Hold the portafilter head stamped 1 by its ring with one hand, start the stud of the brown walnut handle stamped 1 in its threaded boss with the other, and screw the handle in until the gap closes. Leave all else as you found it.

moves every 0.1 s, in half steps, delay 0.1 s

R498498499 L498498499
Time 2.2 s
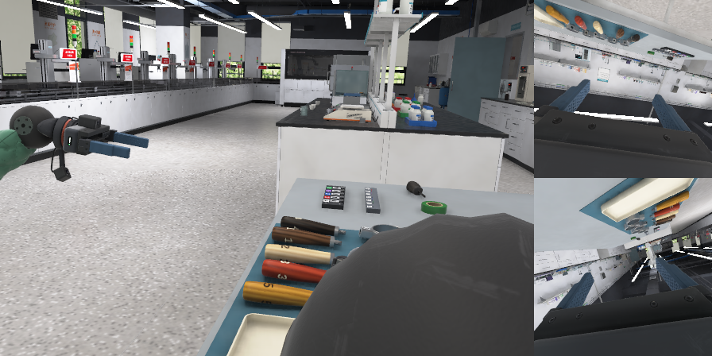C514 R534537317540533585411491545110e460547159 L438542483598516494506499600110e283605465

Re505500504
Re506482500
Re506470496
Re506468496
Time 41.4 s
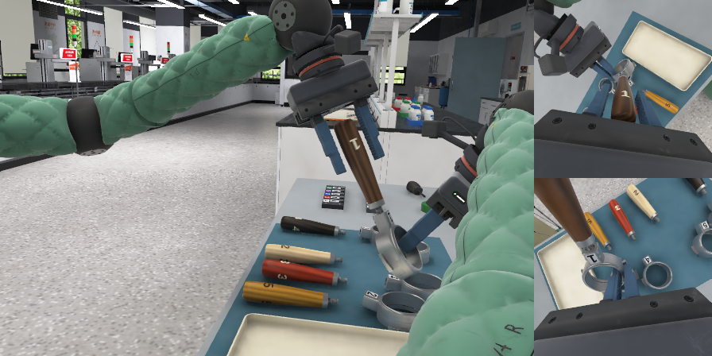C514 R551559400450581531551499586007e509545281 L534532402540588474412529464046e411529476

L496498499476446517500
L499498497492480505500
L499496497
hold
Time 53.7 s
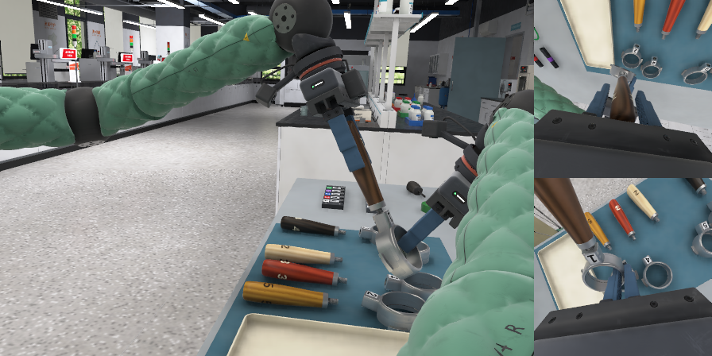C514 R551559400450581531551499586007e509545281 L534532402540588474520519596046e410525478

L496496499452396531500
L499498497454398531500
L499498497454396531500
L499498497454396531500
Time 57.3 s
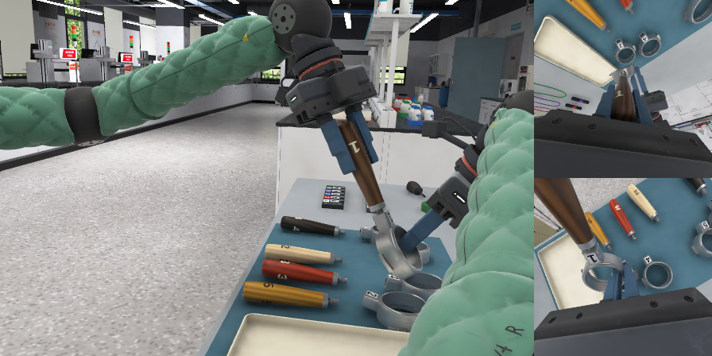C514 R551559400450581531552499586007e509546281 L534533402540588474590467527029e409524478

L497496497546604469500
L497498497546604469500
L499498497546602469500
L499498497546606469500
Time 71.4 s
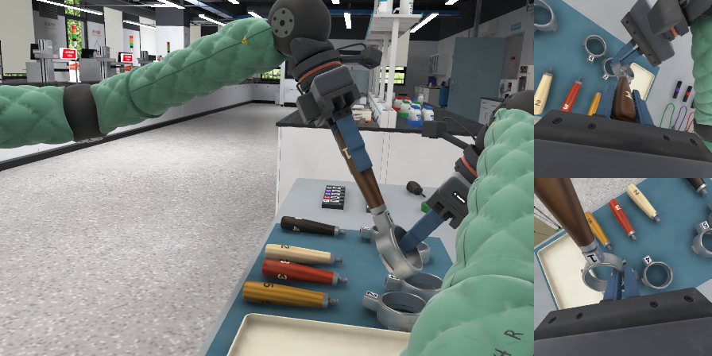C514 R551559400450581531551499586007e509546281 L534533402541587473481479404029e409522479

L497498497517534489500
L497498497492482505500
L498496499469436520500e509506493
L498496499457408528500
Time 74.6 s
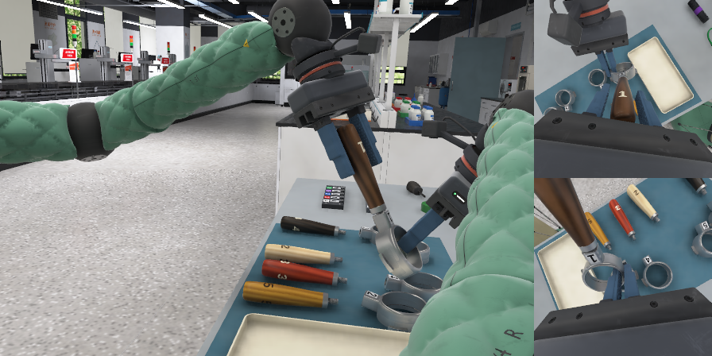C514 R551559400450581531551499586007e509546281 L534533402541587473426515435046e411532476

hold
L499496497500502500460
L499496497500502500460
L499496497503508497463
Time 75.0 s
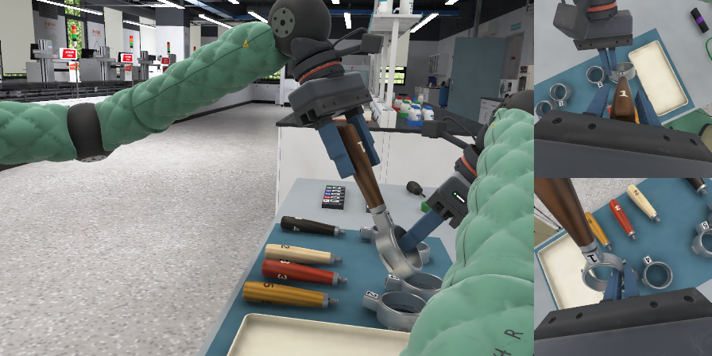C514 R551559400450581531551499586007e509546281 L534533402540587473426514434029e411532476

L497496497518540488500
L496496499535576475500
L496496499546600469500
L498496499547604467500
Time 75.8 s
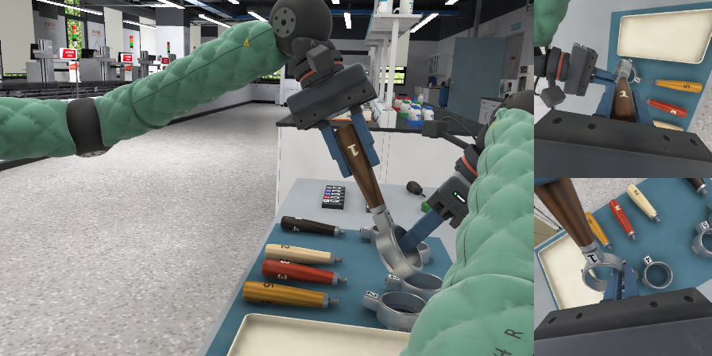C514 R551559400450581531551499586007e509546281 L534534402540587473425549545029e411529477

L496496499547602467500e506494496
L497496497547604467500
L497496497547604467500
L499496497547604467500
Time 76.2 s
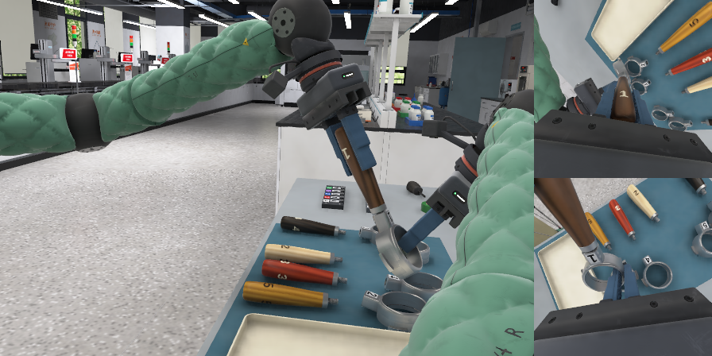C514 R551559400450581531551499586007e509546281 L534534402541587473498530595029e410526478

L499496497546602469500
L499496497547604467500
L497496497547602467500
L497496497546602469500
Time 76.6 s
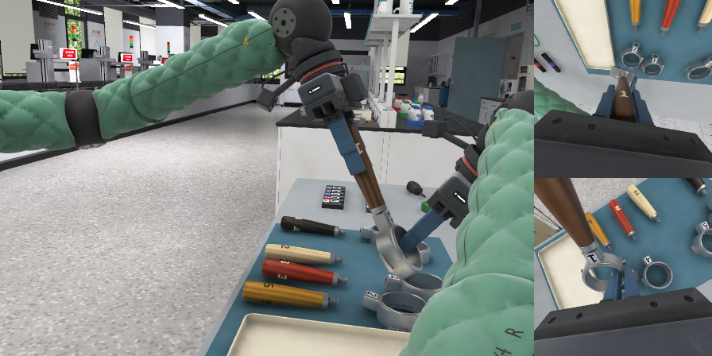C514 R551559400450581531551499586007e509546281 L535534402541587473560497580029e409525478

L497494497546602469500
L499496497546606469500
L499496497546604469500
L497496497547604467500
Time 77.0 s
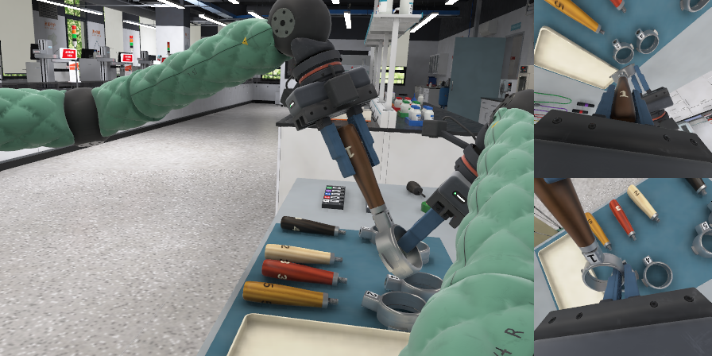C514 R551559400450581531551499586007e509546281 L535534402541587473591462515029e409524478

L497496497546602469500
L497496497549606468500
L497496497549606468500
L497496497546604469500
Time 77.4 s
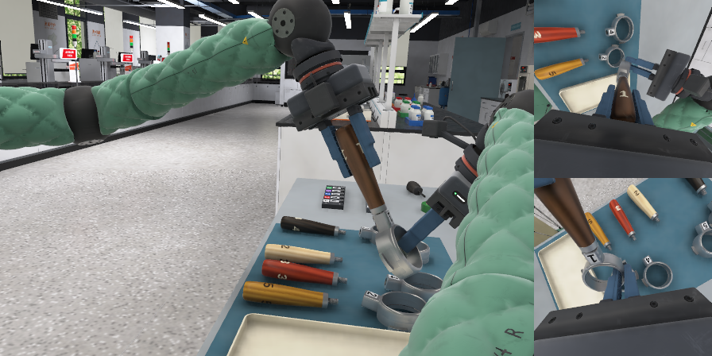C514 R551559400450581531551499586007e509546281 L535534402541587473563452440029e409523478

L499496497546604469500
L499496497546602469500
L497496497546602469500
L496496499544596470517
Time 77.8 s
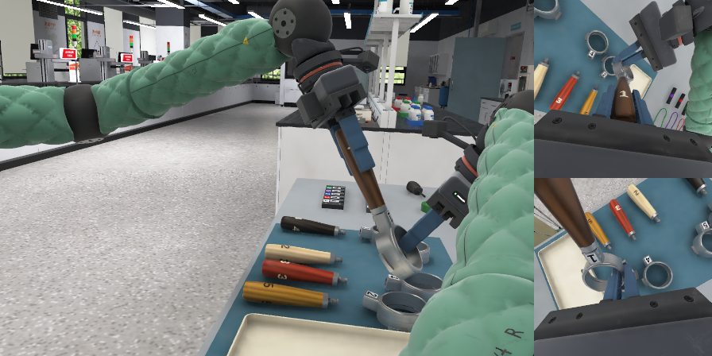C514 R551559400450581531551499586007e509546281 L535534402541587473494473404029e409523479

L496496499530564479500
L496496499509522493500
L499496497483466511500e509502493
L499498497465422525500
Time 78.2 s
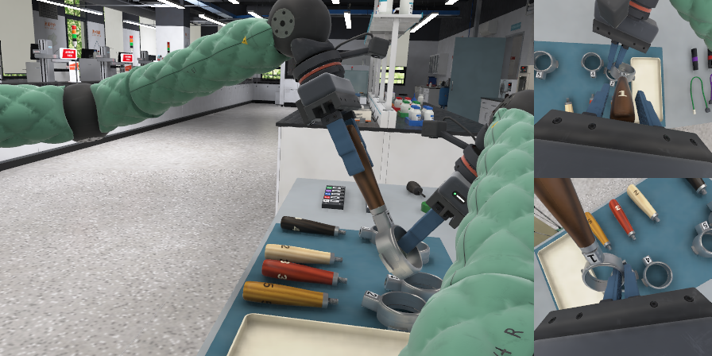C514 R551559400450581531551499586007e509546281 L534534402541587473460490409046e409522479

L498496499455402532500
L498496499451398532500
L498496499452398531500
L499498497454398531500
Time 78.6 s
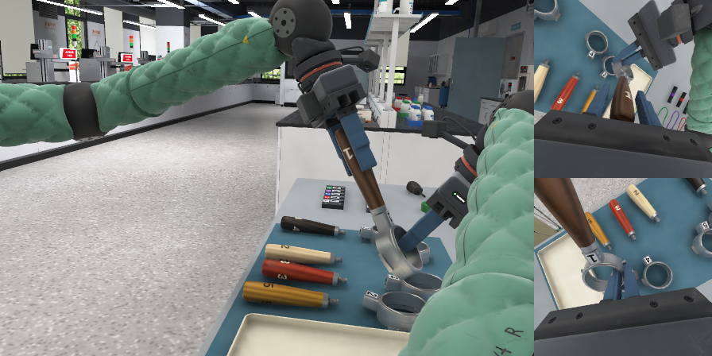C514 R551559400450581531551499586007e509546281 L535533402541587472529459413046e409522479

L497498497454398531500
L497496497453398533500
L496496499454400531500
L499496497452398531500
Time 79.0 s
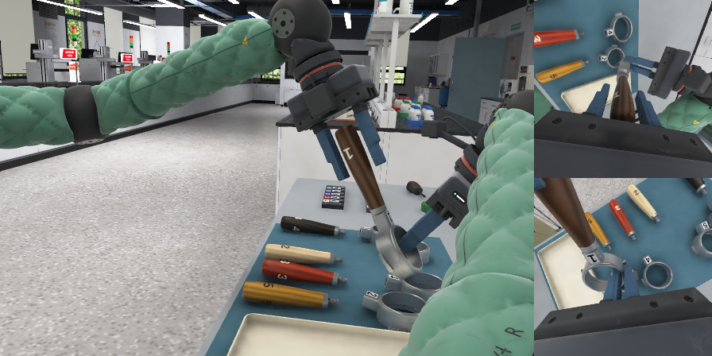C514 R551559400450581531551499586007e509546281 L534534402540587473583453472046e409523478

L499498497452398531500
L499498497454400531500
L498496499454398531500
L498496499454398531500
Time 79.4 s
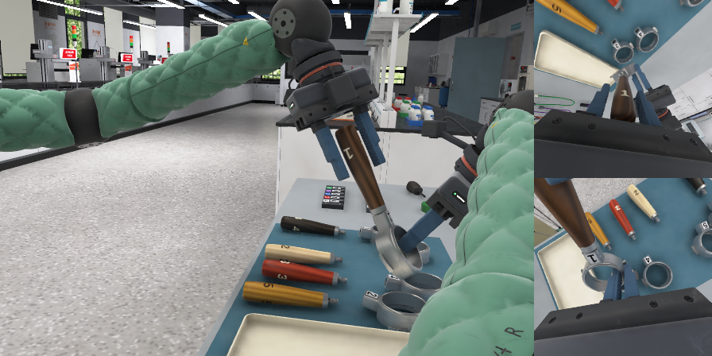C514 R551559400450581531551499586007e509546281 L535534401540587473584476548046e410525478

L496496499454398531500e509506493
L497496497451398532500
L498494499452398531500
L499496497454398531500
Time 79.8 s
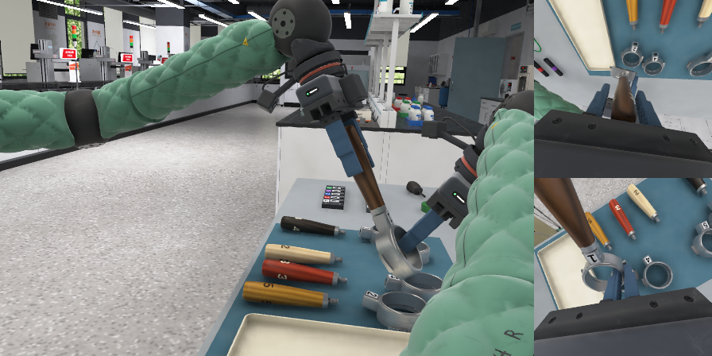C514 R551559400450581531551499586007e509546281 L534534401541587473531515594046e410526478

L499496497454400531500
L499498497453398533500
L498498499454400531500
L496498499454398531500
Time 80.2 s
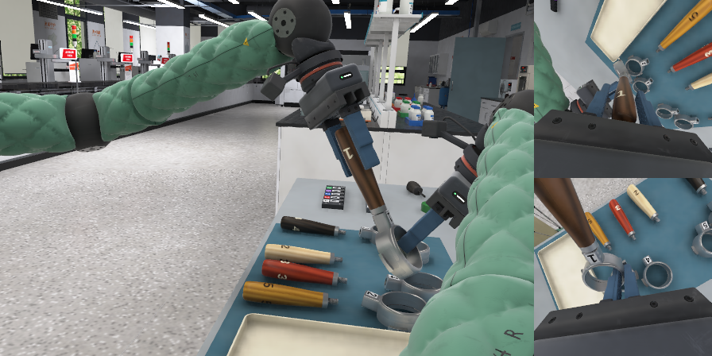C514 R551559400450581531551499586007e509546281 L535534401540587473459544580046e410527477

L496496499454398531500
L498496499457408528500
L499496497471440519500
hold
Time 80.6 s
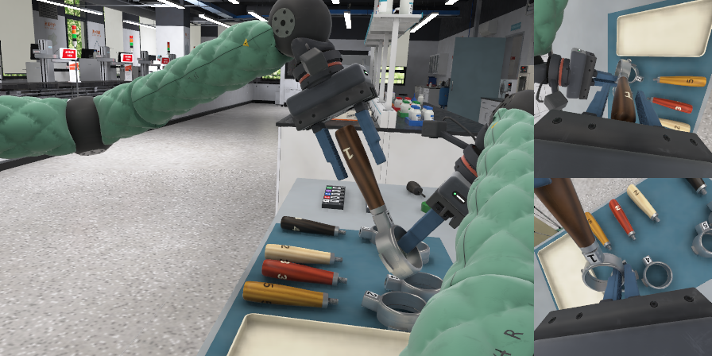C514 R551559400450581531551499586007e509546281 L535534402541587473414546519046e410529477

hold
L498496499500500500500
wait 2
L496498499
L497498501500500500460
L497498501500500500460
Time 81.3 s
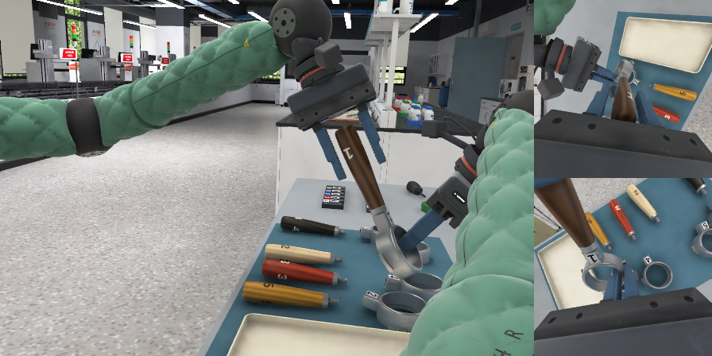C514 R551559400450581531551499586007e509546281 L534534402541587473412545514046e410529477

L498498499500500500462
hold
L497496497503506497500
L497496497518536488500
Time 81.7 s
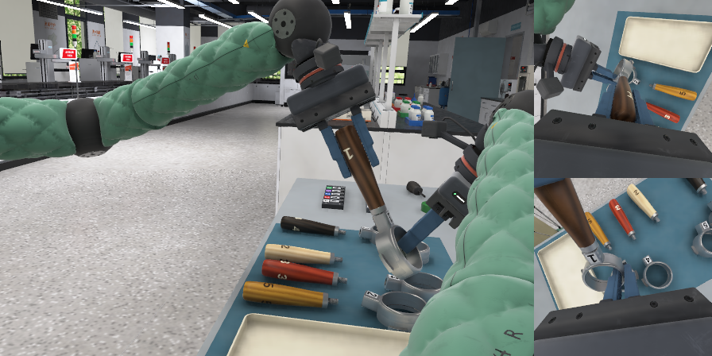C514 R551559400450581531551499586007e509546281 L534534402541587473413546518029e410529477

L498496499535572477500
L498496499543590472500
L498498499543592472500
L499498497544592470500
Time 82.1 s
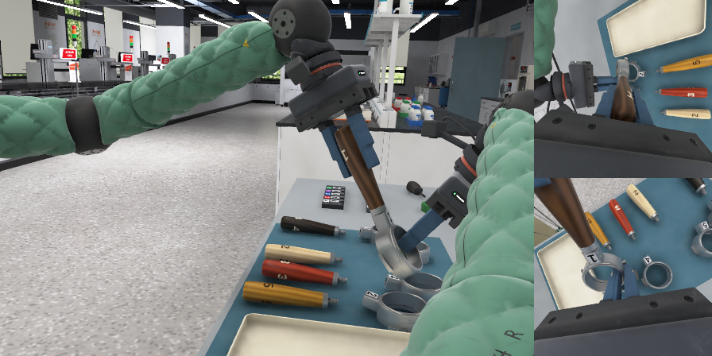C514 R551559400450581531552499586007e509546281 L535534402541587473453545576029e410528477

L499498497544594470500
L496496499544594470500
L496496499544594470500
L496496499544594470500
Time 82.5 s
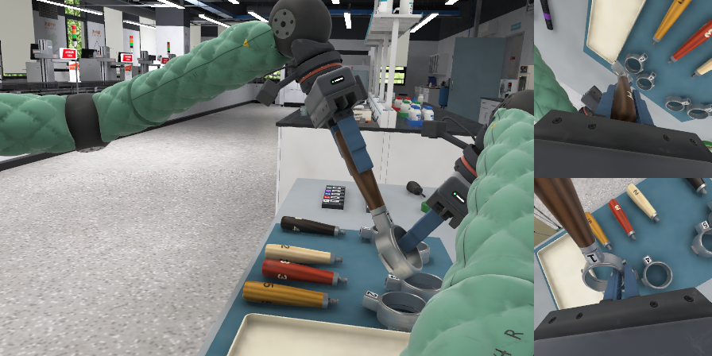C514 R551559400450581531552499586007e509546281 L534534402541587473520520596029e409527478

L499496497543592472500
L499496497544594470500
L499498497544594470500
L498498499544596470500
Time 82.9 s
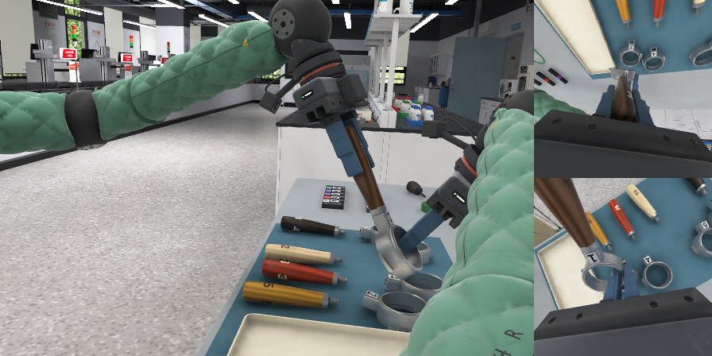C514 R551559400450581531552499586007e509546281 L535534402541587473571488570029e409526478

L498496499544596470500
L499496497544596470500
L499496497546594471500e509496493
L497498497544594470500
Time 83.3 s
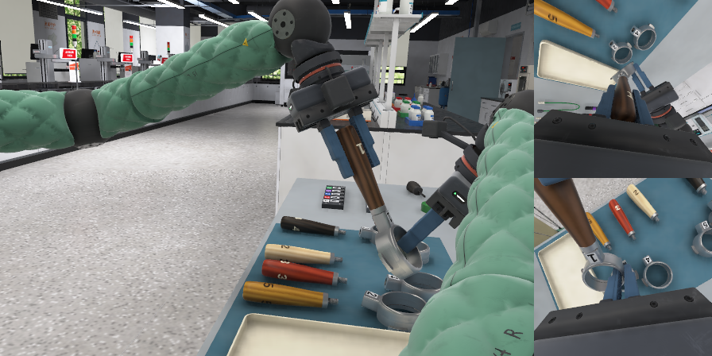C514 R551559400450581531552499586007e509546281 L535534402541587473591458503029e409524478

L497498497543592472500
L499498497538582474500
L499496497535574477500
L499498497530564479500
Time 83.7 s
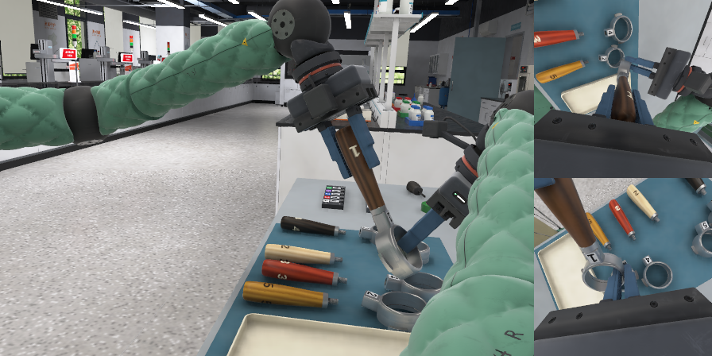C514 R551559400450581532552499585007e509546281 L535534402541587473565451442029e409524479

L499498497526556482500
L499498497523548485500
L499496497518538488500
L499496497512524492500
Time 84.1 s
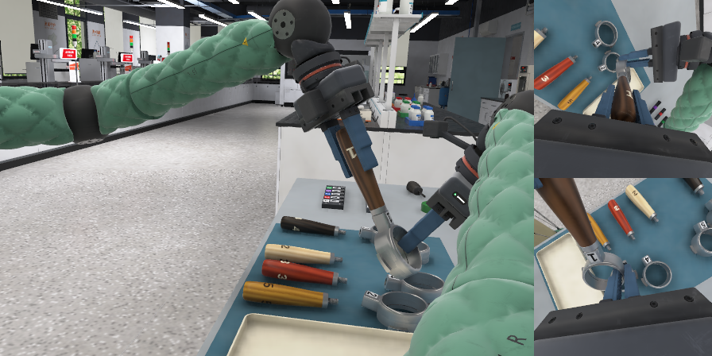C514 R551559400450581532552498585007e509547280 L535534402541587473535458417030e409523479

L499496497505510498516
hold
hold
hold
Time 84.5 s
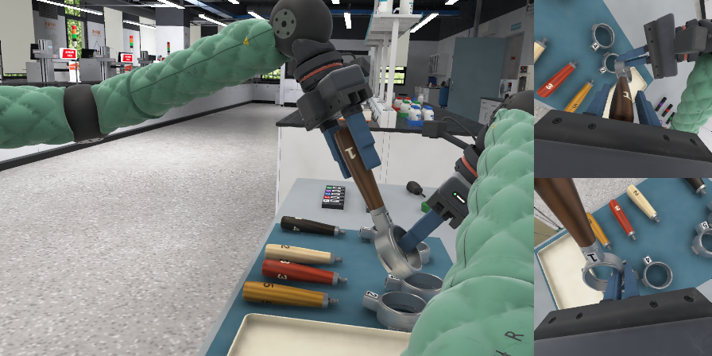C514 R551559400450581531551499586007e509546281 L535534402540587473533459415046e409523478

hold
hold
L491486501500500500509
L485472505
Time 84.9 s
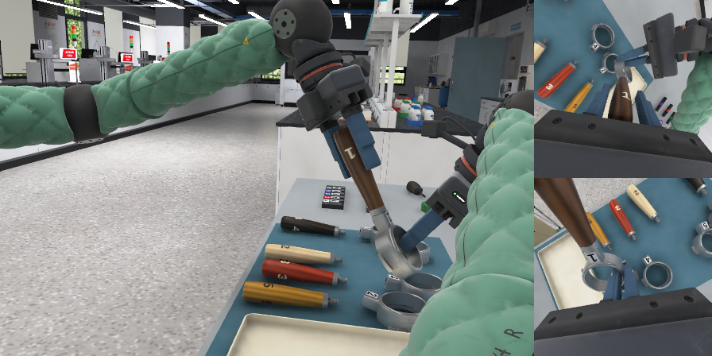C514 R551559400450581531551499586007e509546281 L534533402540587473533459415055e409523479

L478452513
R498494499 L469436518
R500496506499498497500 L464428520
R500500517497492490500 L462432522
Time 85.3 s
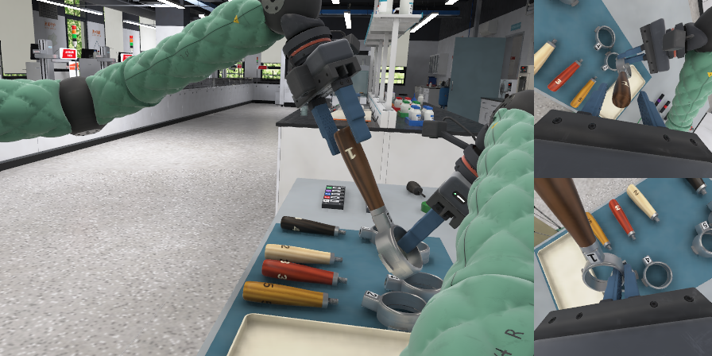C514 R551559401450581531551499586007e509546281 L529522405541587473533458415055e405518481

R501504535495486479500 L449448532
R504508551493480469500 L431470544
R504508566491476462500 L418486550e435508541
R507508571492474460500 L419494548e436510537
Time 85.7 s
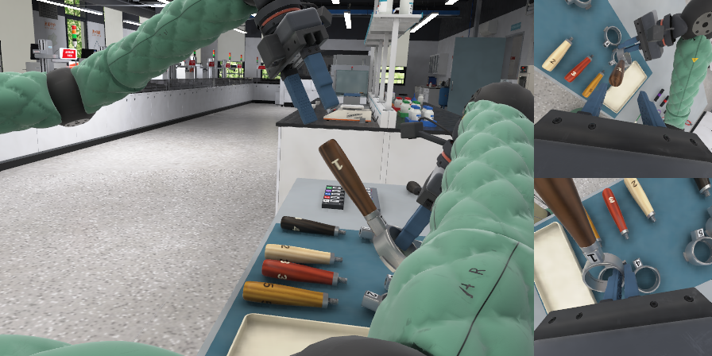C514 R552562410464591521538494592007e508539292 L516516414541587473533458415055e394516488

R508508572493474458500 L436496537e448514529
R511510571491474458500 L457498522500502500500e467514517
R513506572491474458500 L480496507
R511510571491474458500
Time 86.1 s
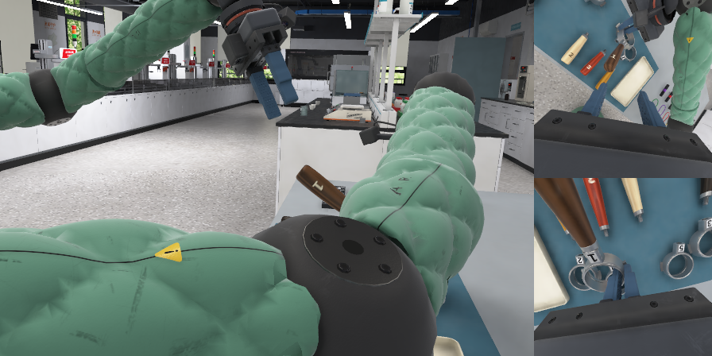C514 R555565427492599510516492598007e504531307 L507516420541587473532458415055e385516493

R511506571491474458500
R508508572491472458500
R508520563493476463500
R506538552495480470500
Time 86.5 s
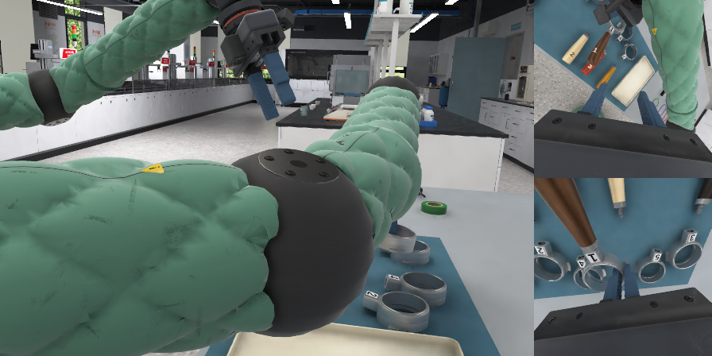C514 R557570442518598505496496600007e499526320 L507515420541587473532458415055e385516493

R504554527496490481500
R502558507
R499546497
R498528495
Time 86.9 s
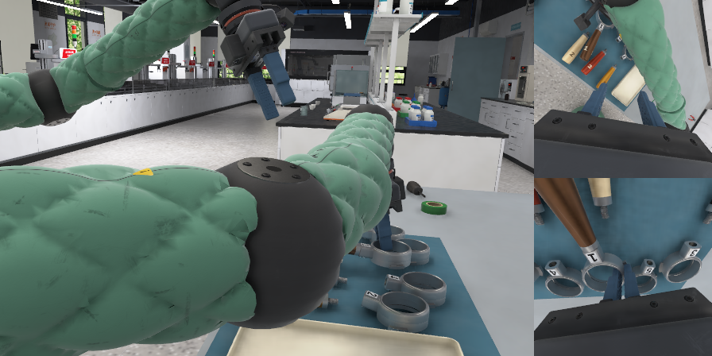C514 R558580444523597504493497600007e497530323 L507516420540587473532458415055e385516493

R494512498
R494506498 L496496499
hold
hold
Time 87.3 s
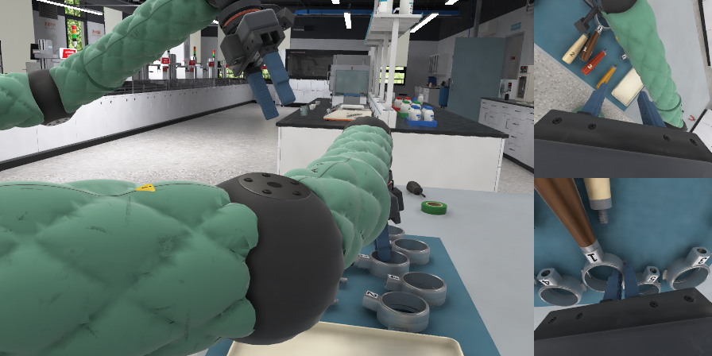C514 R557582445523597504493497600007e497531323 L507516420541587473532458415055e385516493

hold
hold
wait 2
L498496495
hold
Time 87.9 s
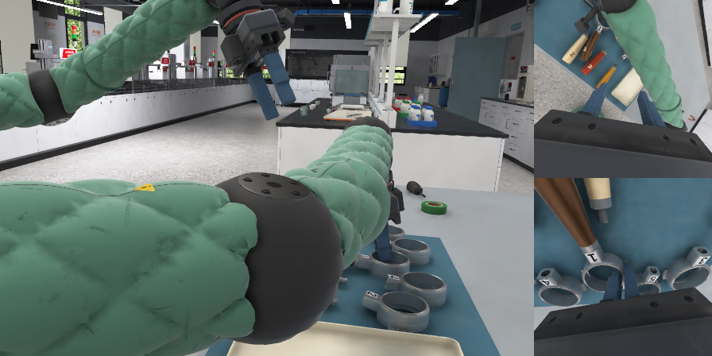C514 R557583445523597504493497600007e497531323 L507516420541587473532458415055e385516493

L500496496
hold
hold
R500498496501498498511
hold
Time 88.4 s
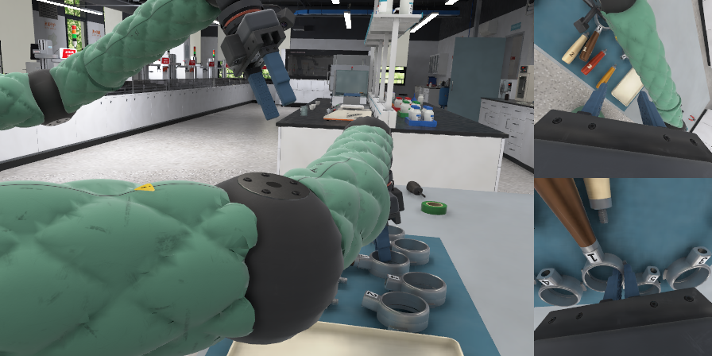C514 R557582445524597505492497600010e497531323 L507515420541587473532458415055e385516493

R500498496500500500500
hold
R496490499
R497478497
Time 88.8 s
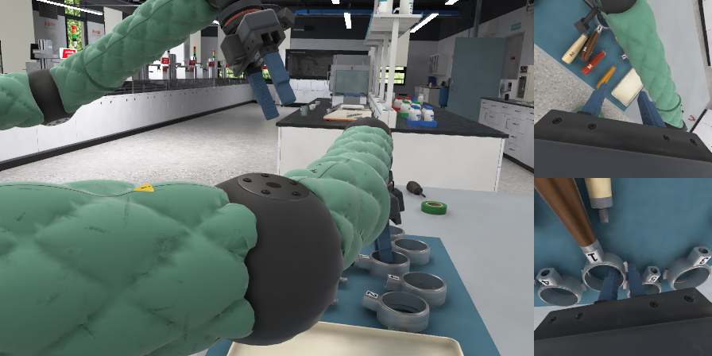C514 R558582445523597504492497600018e497531323 L507516420541587473532458415055e385516493

R497458497
R495440496
R493418497
R491402495
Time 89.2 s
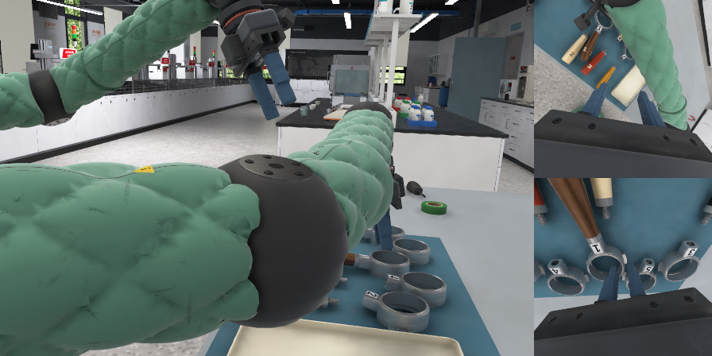C514 R557572444524597505492497600018e498526323 L507516420541587473532458415055e385516493

R488394493
R485396494
R486408497
R491432496
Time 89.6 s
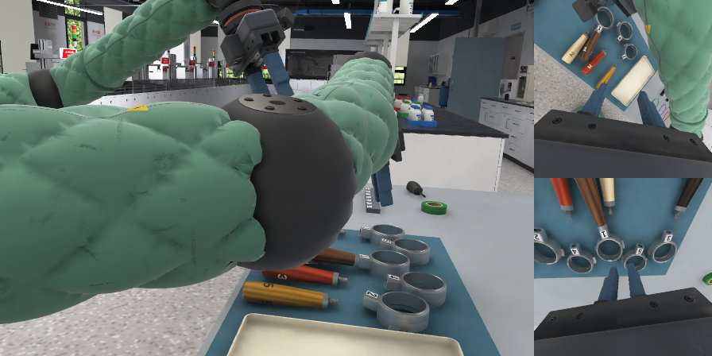C514 R554550444524597505492497600018e498515322 L507515420541587473532458415055e385516493

R493458495
hold
hold
R499496497
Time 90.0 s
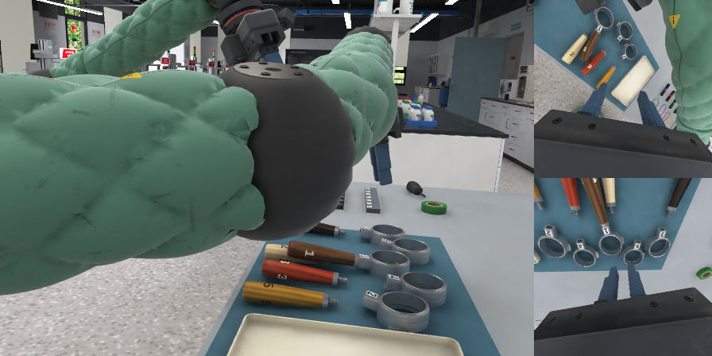C514 R554547444524597504492497600018e498513323 L507516420541587473532458415055e385516493

hold
hold
hold
hold
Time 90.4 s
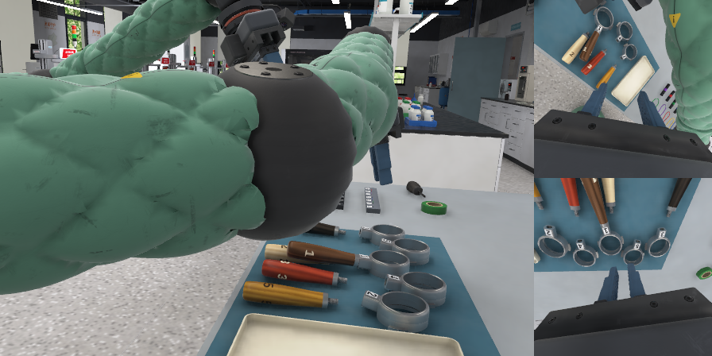C514 R554546444524597504492497600018e498513323 L507516420541587473532458415055e385516493

hold
hold
hold
hold
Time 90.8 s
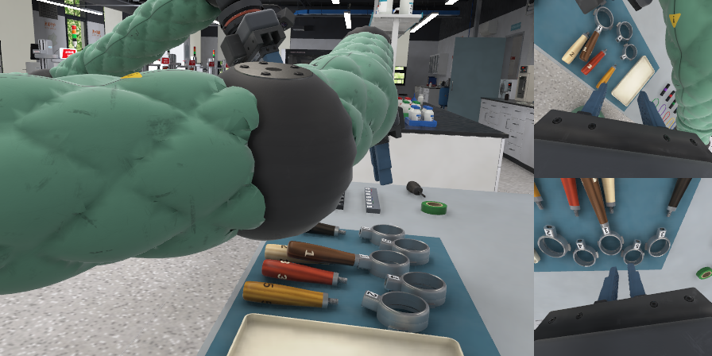C514 R554547444524597504492497600018e498513323 L507516420541587473532458415055e385516493

hold
hold
hold
hold
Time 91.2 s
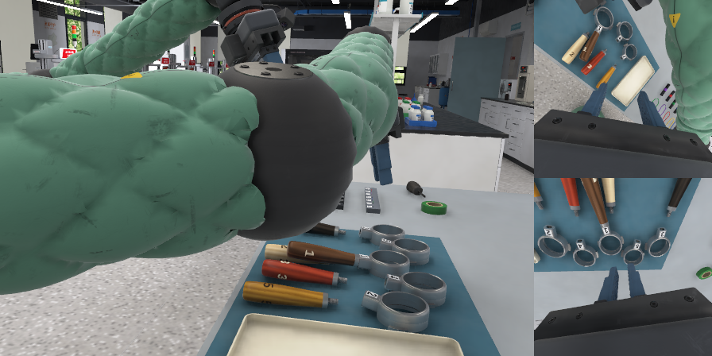C514 R554547444524597504492497600018e498513323 L507516420541587473532458415055e385516493

done
